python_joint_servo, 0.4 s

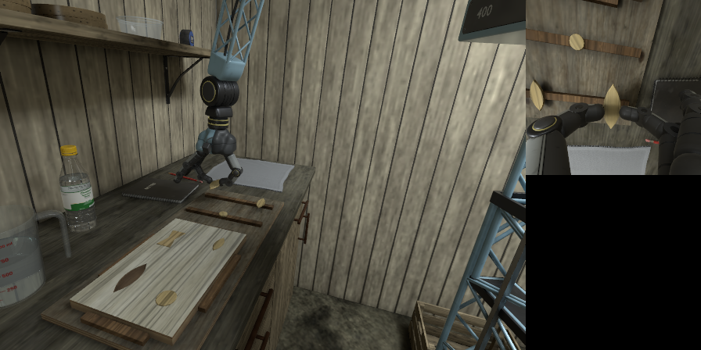R joints 24 73 -3 87 12 16 -27, 693 -299 71, 6 -1 -100, 99 -16 6, 22, tips 0 -26 158, 30 111 167, 0 19 161, -30 116 164. Torso joints 925. Camera 516 498 402, 3 -94 -34, -100 -5 5
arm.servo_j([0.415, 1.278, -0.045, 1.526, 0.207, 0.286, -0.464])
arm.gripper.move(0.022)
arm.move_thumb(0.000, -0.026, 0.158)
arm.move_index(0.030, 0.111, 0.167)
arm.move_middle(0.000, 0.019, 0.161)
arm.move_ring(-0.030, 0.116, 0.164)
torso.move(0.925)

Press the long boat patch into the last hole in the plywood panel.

arm.servo_j([0.268, 1.240, -0.058, 1.597, 0.255, 0.259, -0.346])
arm.gripper.move(0.007)
arm.move_thumb(0.000, -0.023, 0.157)
arm.move_index(0.030, 0.110, 0.168)
arm.move_middle(0.000, 0.015, 0.159)
arm.move_ring(-0.030, 0.117, 0.164)
